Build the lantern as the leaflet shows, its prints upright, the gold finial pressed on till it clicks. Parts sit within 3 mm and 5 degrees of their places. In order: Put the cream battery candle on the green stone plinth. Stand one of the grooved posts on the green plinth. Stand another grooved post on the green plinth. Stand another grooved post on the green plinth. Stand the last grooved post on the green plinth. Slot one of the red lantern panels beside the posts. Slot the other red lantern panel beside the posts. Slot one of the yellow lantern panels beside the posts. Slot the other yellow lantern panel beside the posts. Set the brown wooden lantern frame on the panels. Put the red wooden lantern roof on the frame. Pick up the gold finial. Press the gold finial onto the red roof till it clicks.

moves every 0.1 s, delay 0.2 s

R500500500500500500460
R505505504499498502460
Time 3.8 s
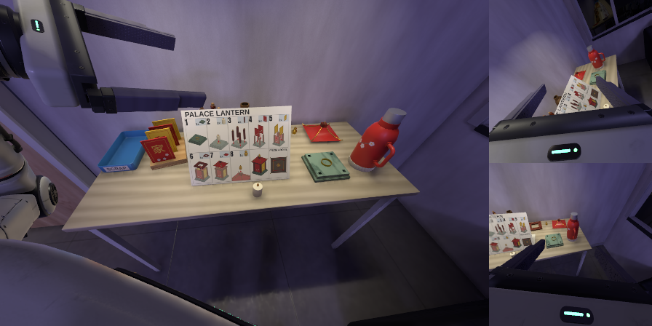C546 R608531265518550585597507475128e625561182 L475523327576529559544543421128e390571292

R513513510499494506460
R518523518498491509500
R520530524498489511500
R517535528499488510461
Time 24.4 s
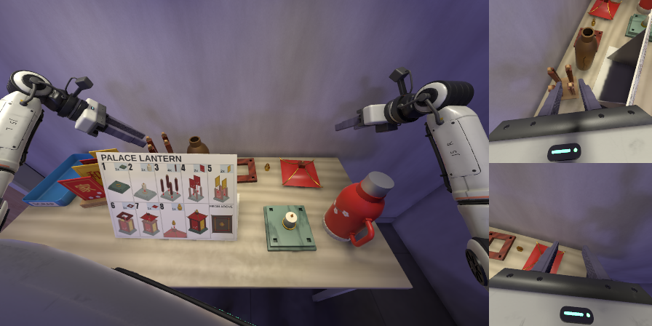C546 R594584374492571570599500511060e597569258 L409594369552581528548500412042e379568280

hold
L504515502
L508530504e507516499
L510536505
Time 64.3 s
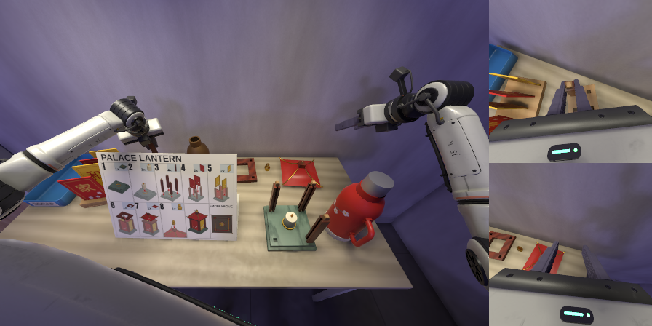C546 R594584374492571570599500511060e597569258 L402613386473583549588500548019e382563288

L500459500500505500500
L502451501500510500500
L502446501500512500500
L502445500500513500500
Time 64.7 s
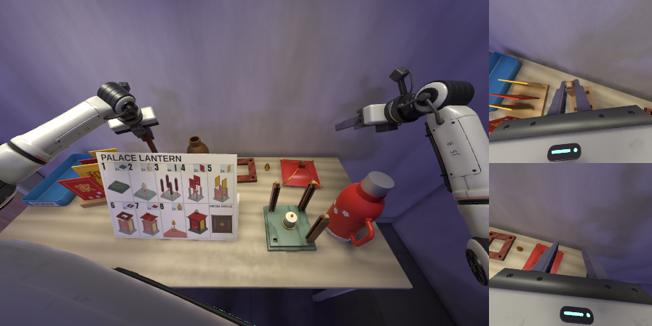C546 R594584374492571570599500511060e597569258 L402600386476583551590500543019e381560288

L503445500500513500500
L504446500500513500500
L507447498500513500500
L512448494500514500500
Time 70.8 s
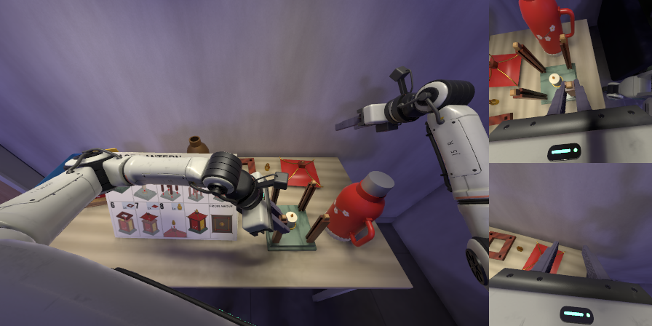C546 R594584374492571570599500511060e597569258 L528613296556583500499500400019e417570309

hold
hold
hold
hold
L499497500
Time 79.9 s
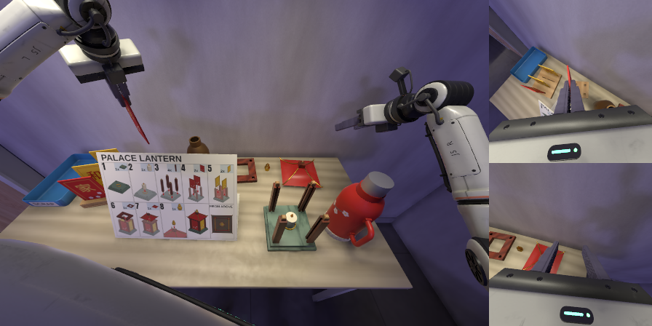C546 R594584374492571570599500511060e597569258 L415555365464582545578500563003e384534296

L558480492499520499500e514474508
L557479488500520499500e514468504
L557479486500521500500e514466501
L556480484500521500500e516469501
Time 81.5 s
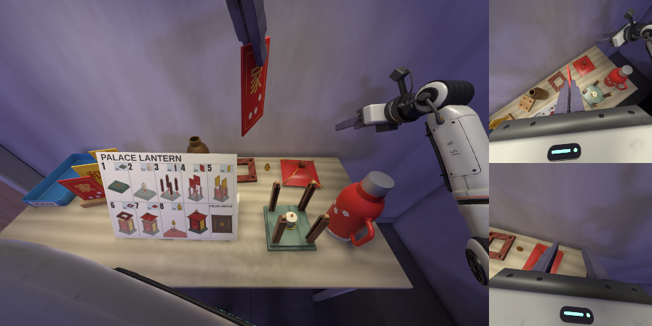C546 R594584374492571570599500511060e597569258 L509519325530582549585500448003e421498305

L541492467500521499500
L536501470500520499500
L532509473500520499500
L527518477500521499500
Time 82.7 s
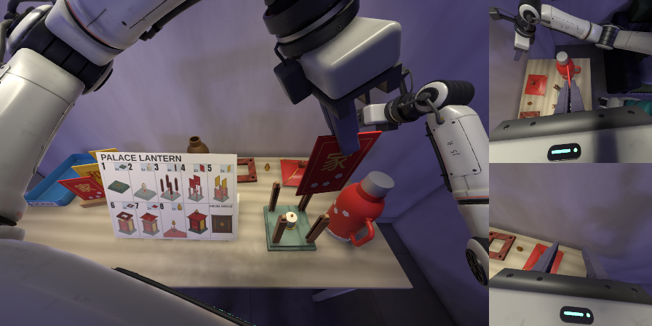C546 R594584374492571570599500511060e597569258 L541546296557582505509500400003e437516316

L499539500500504500500
L499521500
L500506500
L500500500500500501500
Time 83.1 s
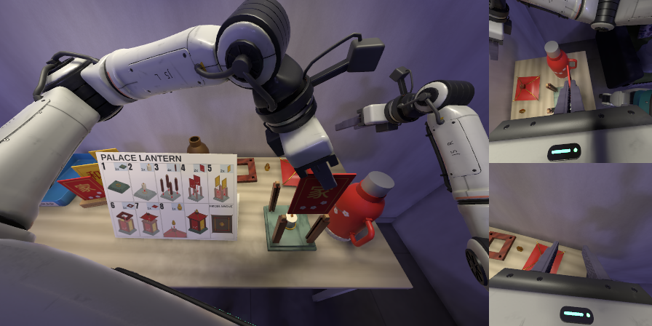C546 R594584374492571570599500511060e597569258 L541566295557582499499500400003e433530319

hold
hold
L500501500
L500503500
L500505500
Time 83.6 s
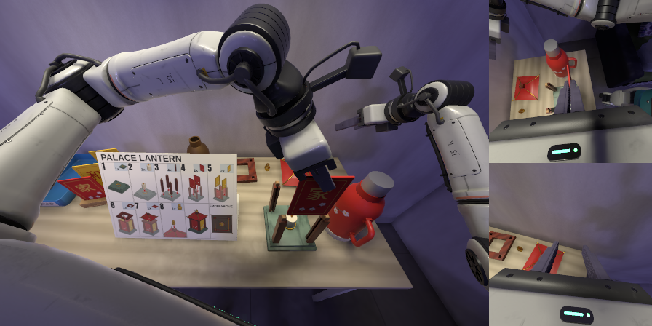C546 R594584374492571570599500511060e597569258 L541567295557582499499500400003e433530319

L500505501
L500505500
L500505500
L500505500
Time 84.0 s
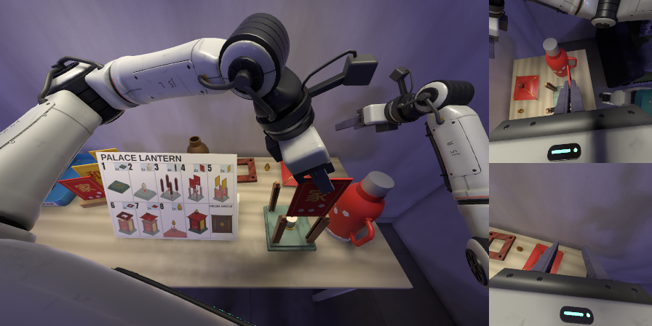C546 R594584374492571570599500511060e597569258 L541569295557582499499500400003e433532319

L500505500
L500505500
L500505500
L499505500
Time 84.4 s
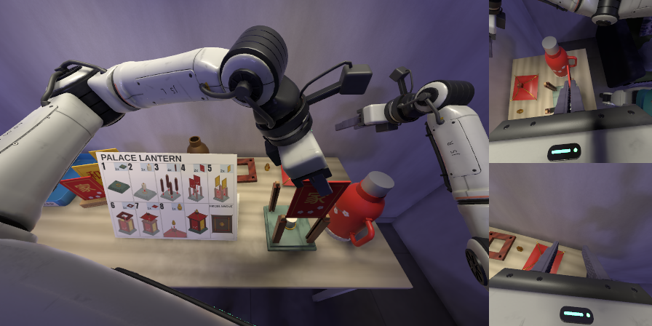C546 R594584374492571570599500511060e597569258 L541571295557582500499500400003e433533319

L499505500
L500505500
L500504500
L500502500
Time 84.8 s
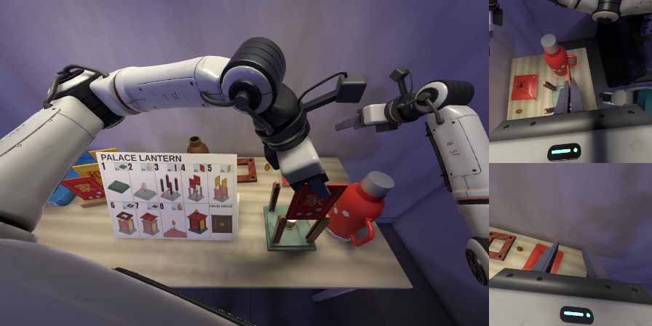C546 R594584374492571570599500511060e597569258 L541573295557582500499500400003e433534319

hold
hold
L500512500
L500525500
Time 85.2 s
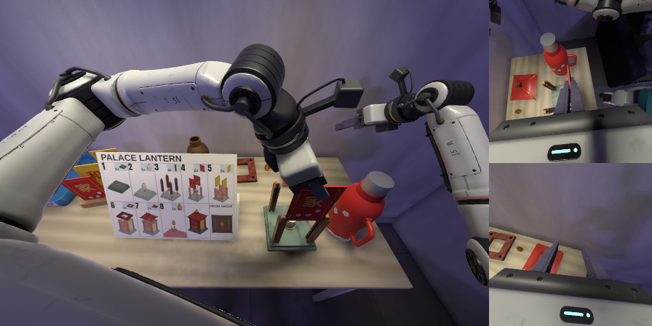C546 R594584374492571570599500511060e597569258 L541574295557582499499500400003e433534319

L500531500
L500533500
L500534499
L500533500e496515499
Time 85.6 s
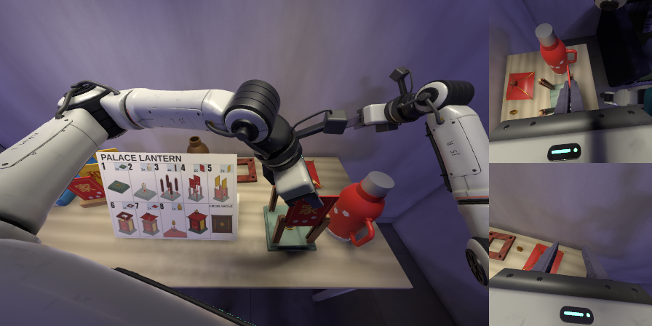C546 R594584374492571570599500511060e597569258 L541585295557582499499500400003e432540319

L500533500
L500532500
L500527500
L499520500
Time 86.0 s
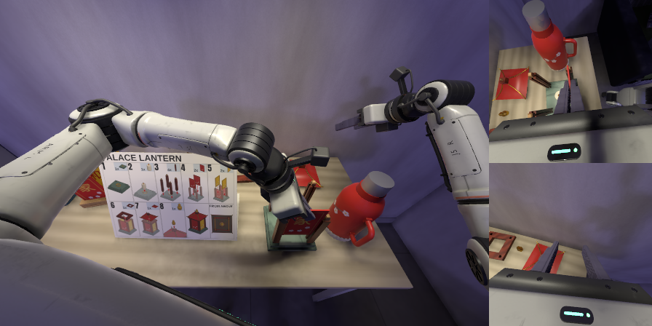C546 R594584374492571570599500511060e597569258 L541601295557582499499500400003e431549318

L500515500
L500512500
L500506500
hold
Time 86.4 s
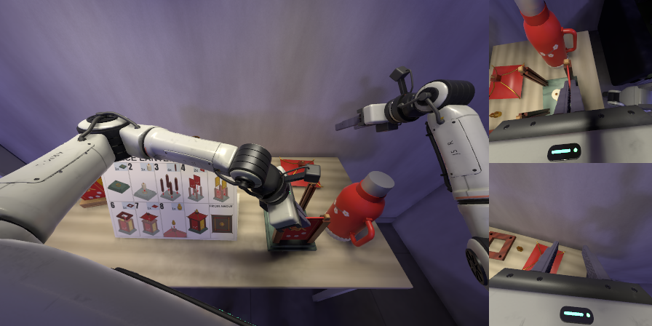C546 R594584374492571570599500511060e597569258 L541609296557582500499500400003e430553318

hold
L500500500
hold
L500500500500500499521
hold
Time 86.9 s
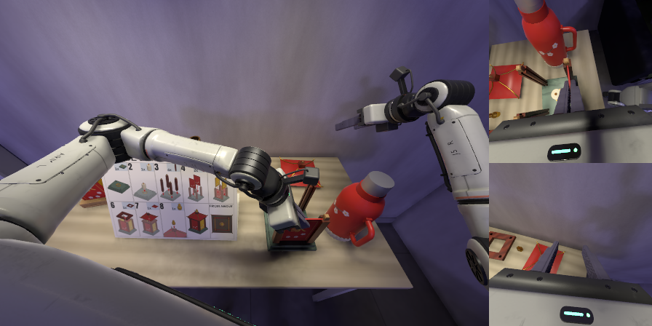C546 R594584374492571570599500511060e597569258 L541609295557582499499500400003e430554318

hold
hold
hold
hold
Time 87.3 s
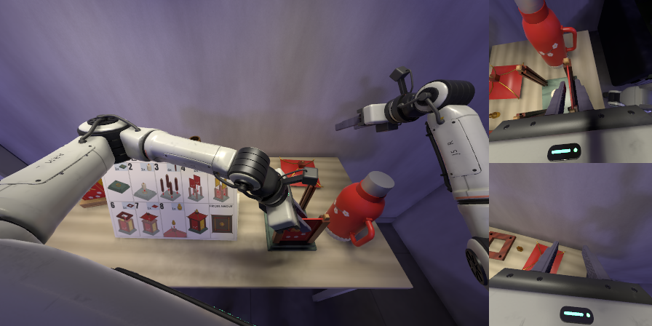C546 R594584374492571570599500511060e597569258 L541609295558582499499500400024e430554317

L498492500
L494477500500500501500
L491465501500500501510
L487459501500499502500e493473502
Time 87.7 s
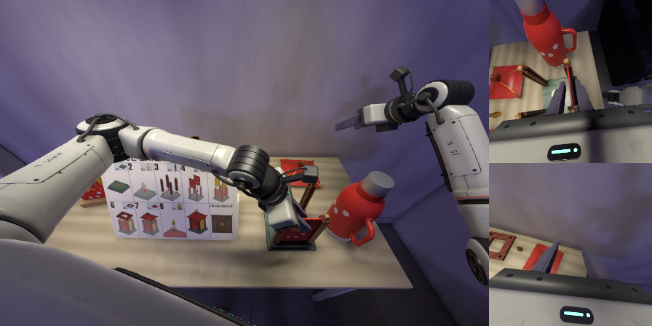C546 R594584374492571570599500511060e597569258 L540607295557582500499500400024e430553317

L482461502e486472500
L476469505500499502500
L467477508499498502500
L457482509499498502500
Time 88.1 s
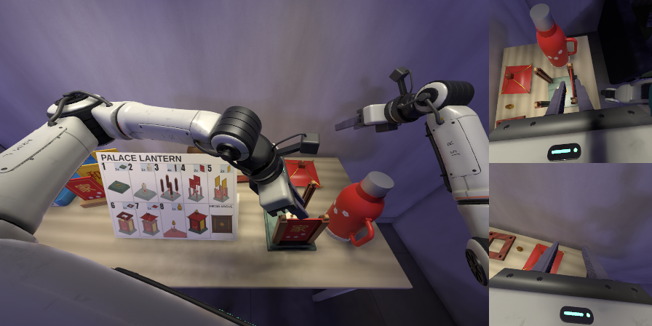C546 R594584374492571570599500511060e597569258 L533590297556583500500501400024e425543318

L451487510500499502500
L448492511500499502500
L448495512
L448498512500499502500
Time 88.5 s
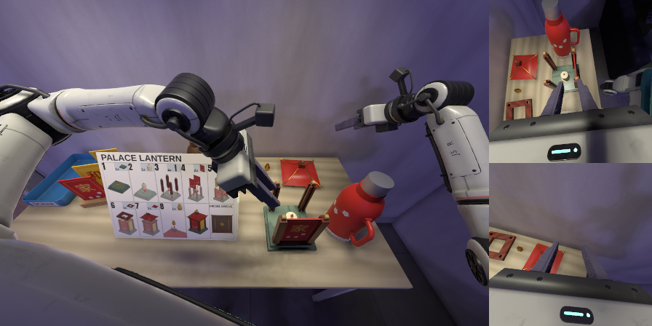C546 R594584374492571570599500511060e597569258 L514583301554584502503500400034e408539313

L447499511500499502500
L447499511499499502500
L447499512499498502500
L448499512500498503500
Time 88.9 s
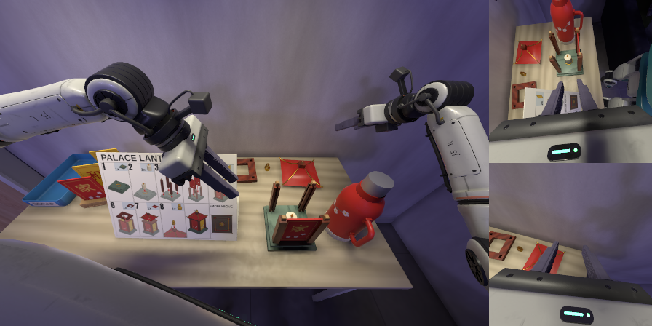C546 R594584374492571570599500511060e597569258 L491581306552585503504500400034e385539297

L448499511
L448498511500499502500
L447498512500498502500
L447499512499499502500
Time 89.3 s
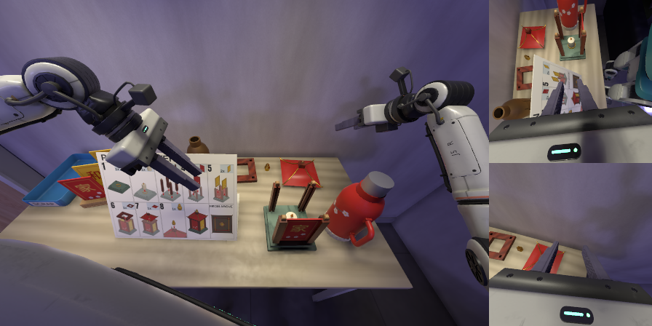C546 R594584374492571570599500511060e597569258 L468581312550587504507500400034e370538277

L448499512499499503500e491501472
L448498512e493503475
L448498511500498502500
L447499511500498502500
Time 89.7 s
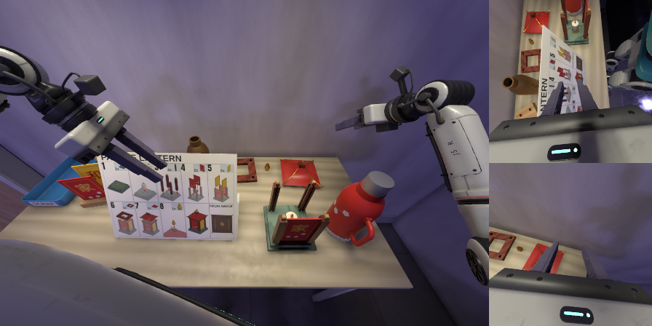C546 R594584374492571570599500511060e597569258 L445579318548588504509500400034e364536261

L447499512500499503500
L448498512500499503500
L448498512500498503500
L447499512
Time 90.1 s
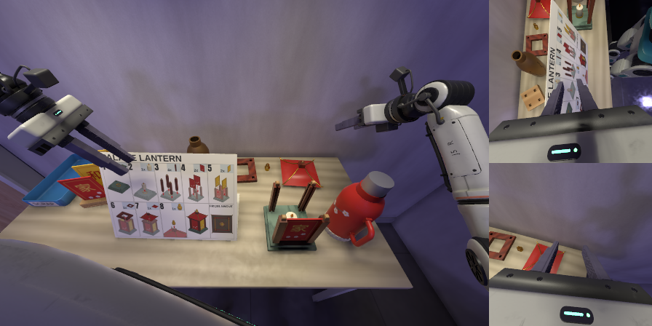C546 R594584374492571570599500511060e597569258 L421579323546589505511500401034e363536252

L447499511499499502500e500503504
L448499511499498502500
L448499513500498503500
L447501512
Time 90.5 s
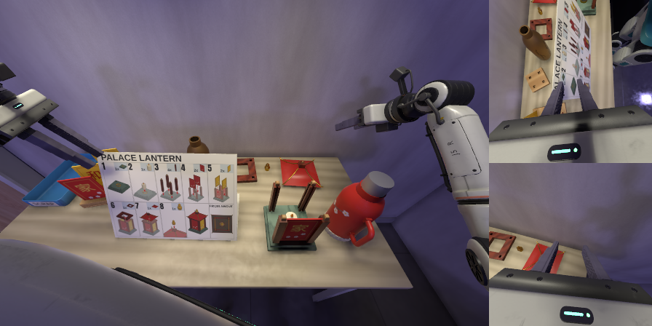C546 R594584374492571570599500511060e597569258 L395578329544590505513499401034e363536252

L448505512500499503500
L449510512500498503500
L453516511500498503500
L460523510500498503500
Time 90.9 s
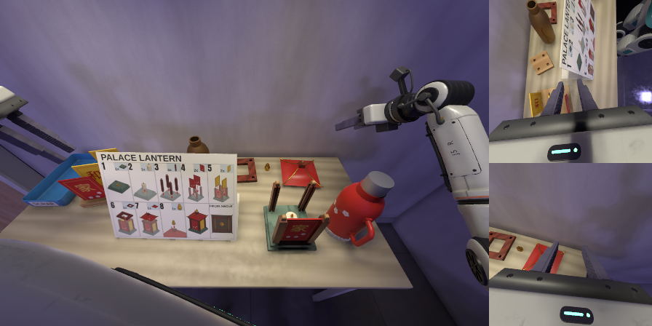C546 R594584374492571570599500511060e597569258 L375579333542591506515500401034e364536257

L468532509499498503500
L475540507499498503500
L483541505500498503500
L490536503
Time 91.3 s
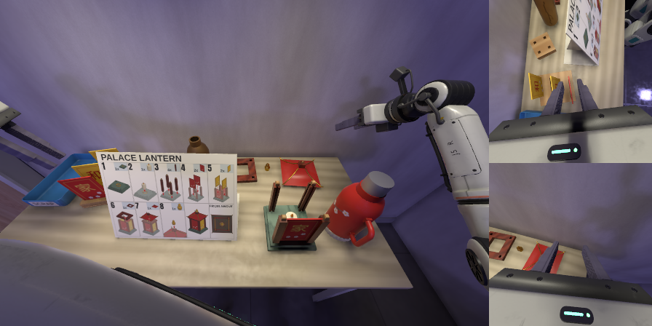C546 R594584374492571570599500511060e597569258 L359590337539592506518499402034e366536265

L495525502
L499511501500500501500
L500502500
hold
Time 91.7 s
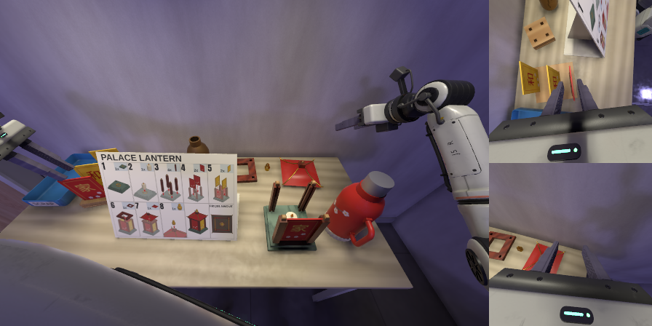C546 R594584374492571570599500511060e597569258 L355604338537593507519500402034e367538268

hold
L502511502
L504521503
L504522503
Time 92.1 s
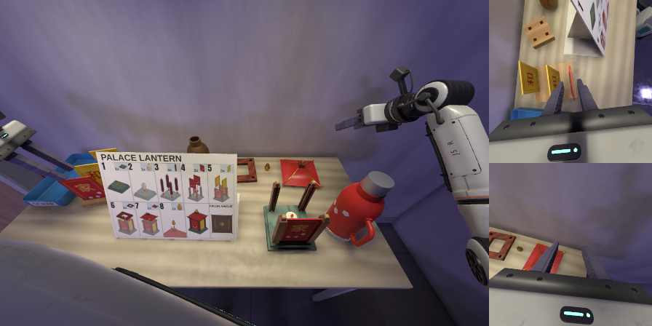C546 R594584374492571570599500511060e597569259 L355606339537593507519500402034e367538268

L503519502
L503515502
L502512501
L501507501
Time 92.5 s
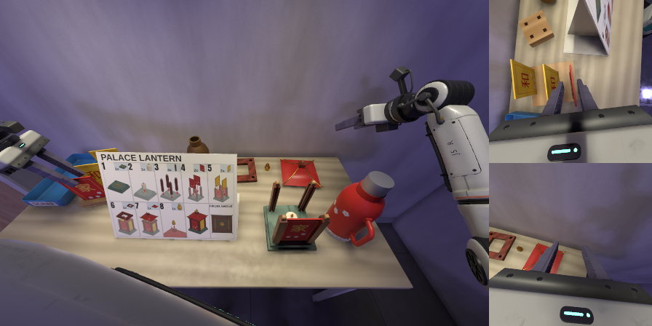C546 R594584374492571570599500511060e597569258 L357614340537593507519500402034e367539270

hold
L500500500
L500500500500500500466
hold
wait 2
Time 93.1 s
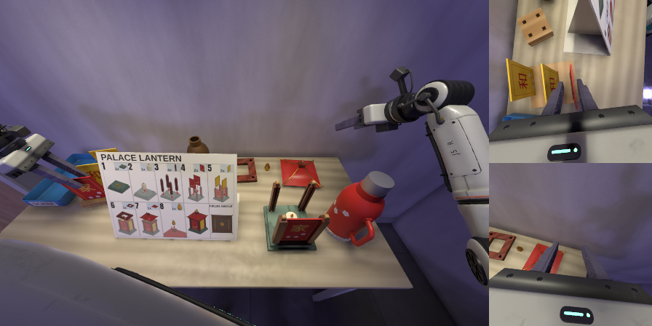C546 R594584374492571570599500511060e597569258 L357616340537593507519500402034e367539270

hold
hold
hold
hold
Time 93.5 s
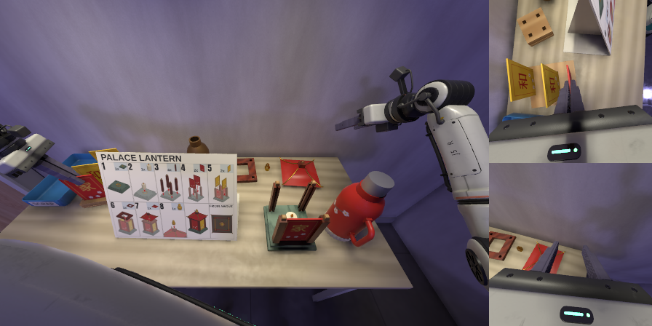C546 R594584374492571570599500511060e597569258 L357616340537593507519500402003e367539270

L500487500
L501473500
L504462501
L509456502500501500500
L517453505500502500500
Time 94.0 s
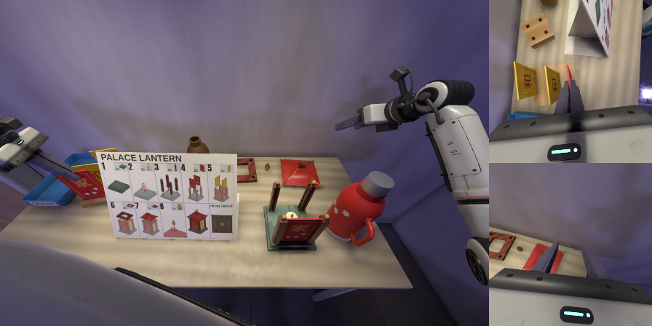C546 R594584374492571570599500511060e597569258 L357609340537593507519500402003e367538269

L525455507
L533460509500502500500
L539465511
L544470512500501499500
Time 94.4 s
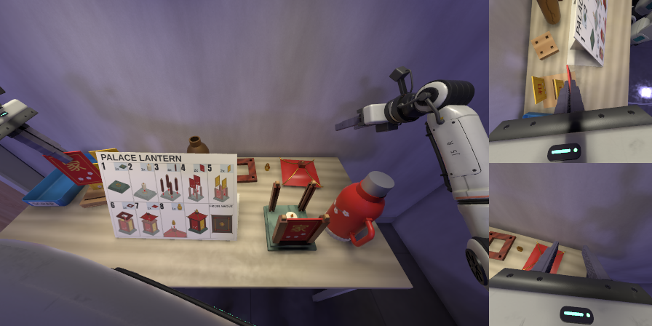C546 R594584374492571570599500511060e597569259 L368587343536593506517500401003e367536268

L547475512500501499500
L549478513500502499500
L549480513
L549481514500501499500e510498520
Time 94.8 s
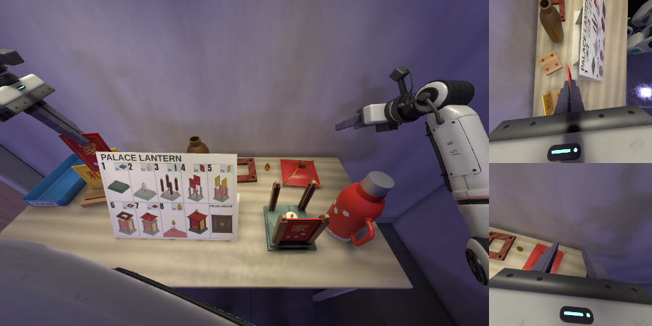C546 R594584374492571570599500511060e597569258 L386576347536593506515500401003e368537271

Re500499499 L550482513500501499500e511495521
L550482512
L550481511500501500500
L550481510500502500500
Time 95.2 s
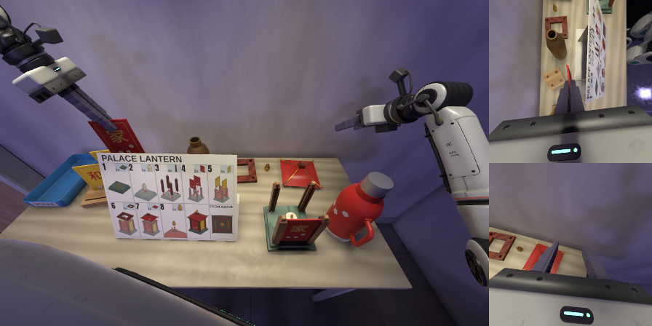C546 R594585374492571570599500511060e597569258 L408568352536593505514500401003e372537280

L551482508
L551481505500501499500
L550481503500502499500e519489520
L550481501e520488519
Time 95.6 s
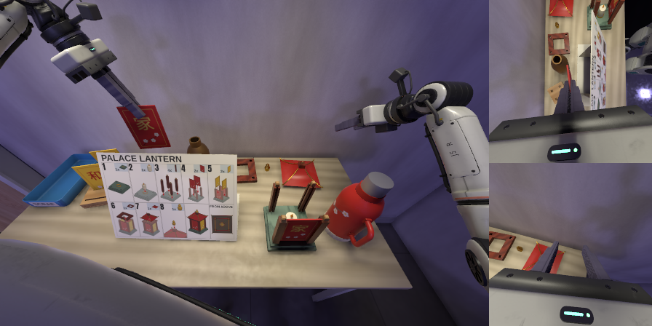C546 R594585374492571570599500511060e597569258 L430560356536593504512500401003e380535291

L551480499
L551481497500501500500
L551481494501502499500
L550481492
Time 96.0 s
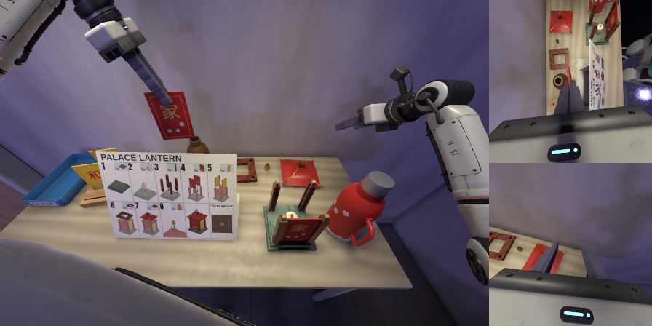C546 R594584374492571570599500511060e597569258 L452551356536593503510499400003e390530301

L549481490500501499500
L549481488500501500500
L549481486500502500500
L549481483e528480508
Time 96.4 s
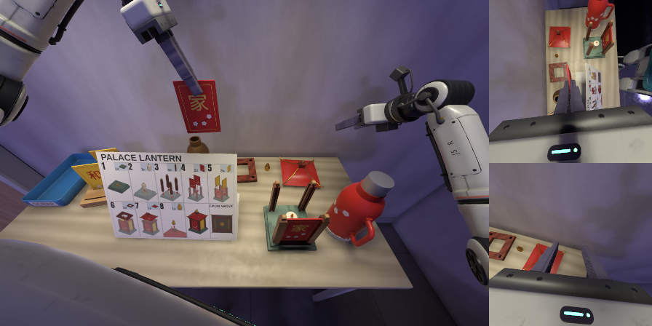C546 R594584374492571570599500511060e597569258 L474543351537593503508500400003e402525308

L548481482500501499500e526476504
L547481481
L547482480500501500500
L547483480500502500500
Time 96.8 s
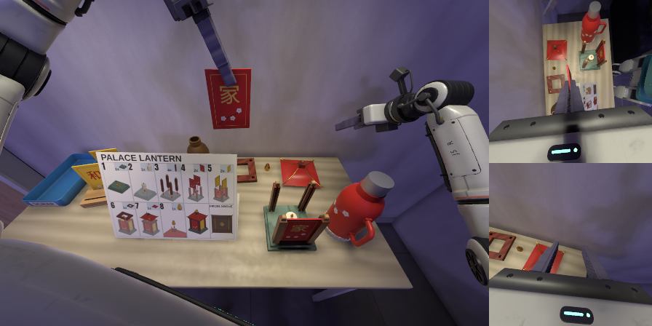C546 R594584374492571570599500511060e597569259 L498533342537593502506500400003e419514313

L547484479
L547488479500501499500
L547492480500501499500
L542502482500502499500
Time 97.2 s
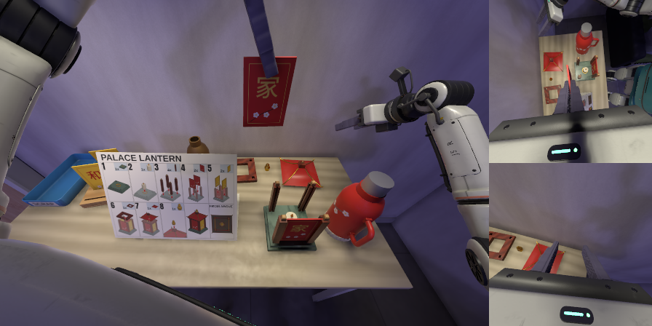C546 R594584374492571570599500511060e597569258 L516527334536593501504500400003e432509313

L536511484
L528522488500501499500
L522531490500502500500
L516542493
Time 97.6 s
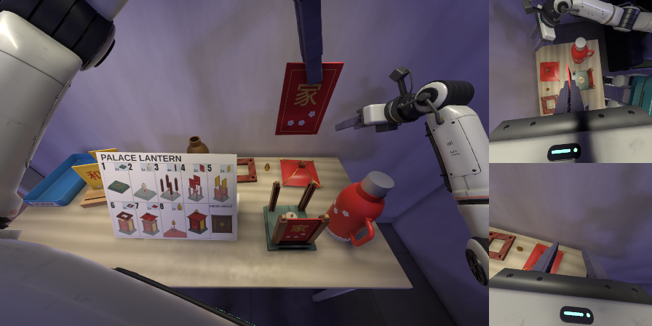C546 R594584374492571570599500511060e597569258 L534529326537593501502500400003e445506312

L510550496500501500500
L504553498500501499500
L502552499
L500544499e490519505
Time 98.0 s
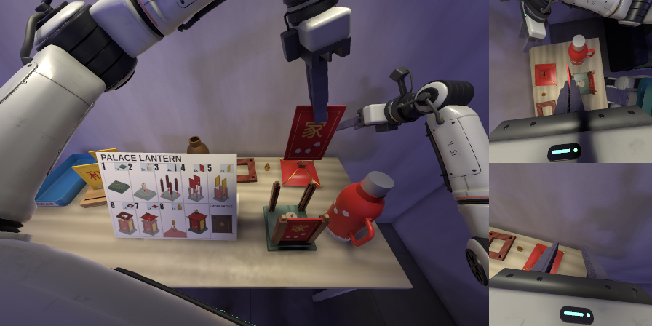C546 R594584374492571570599500511060e597569258 L540549323537593500500500400003e447514316

L500533499
L500518500
L500506500500501500500
hold
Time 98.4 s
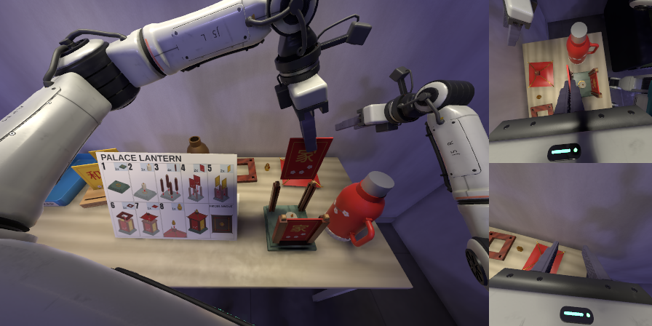C546 R594584374492571570599500511060e597569258 L541567323538593500499500400003e443525318

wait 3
L500500500
L500502500500499500500
L500505500
L500506501
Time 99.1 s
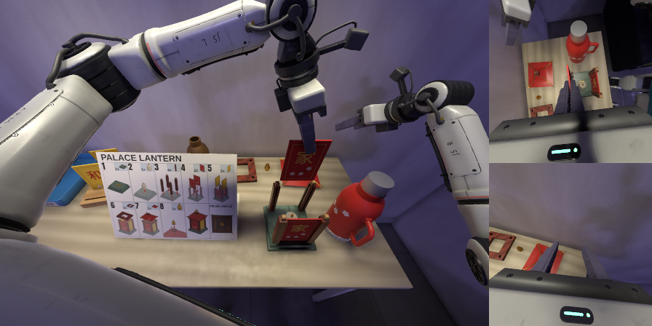C546 R594584374492571570599500511060e597569258 L540567323538593500499500400003e443525318

L500505501
L500505500
L500505500
L500505500
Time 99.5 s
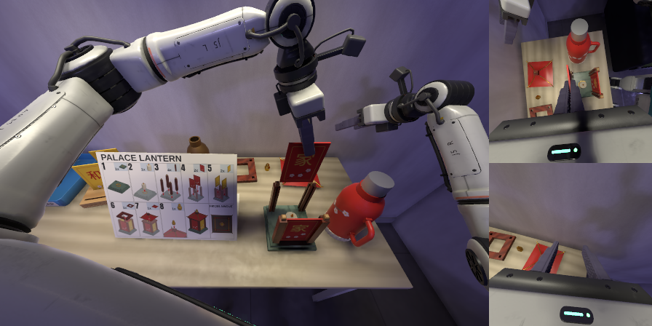C546 R594584374492571570599500511060e597569258 L541569323538593500499500400003e442526319

L500505500
L500505500
L500505500
L500505500
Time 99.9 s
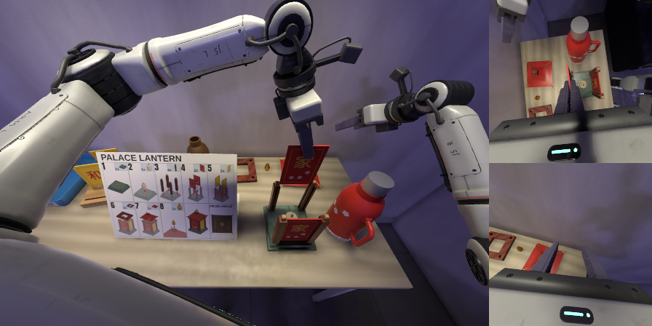C546 R594584374492571570599500511060e597569258 L541572323538593500499500400003e442527319

L499504500
L500504500
L500504500
hold
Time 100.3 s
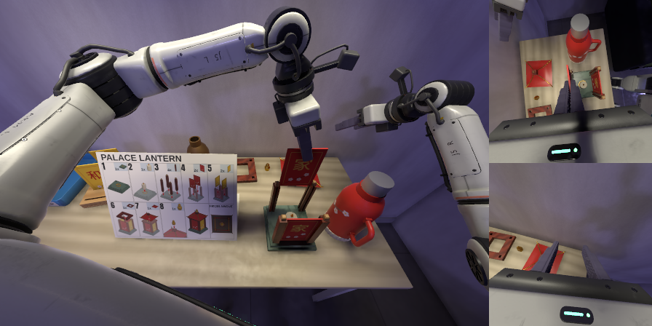C546 R594584374492571570599500511060e597569258 L540574323538593500499500400003e442528319

hold
hold
L500512500
L500525500
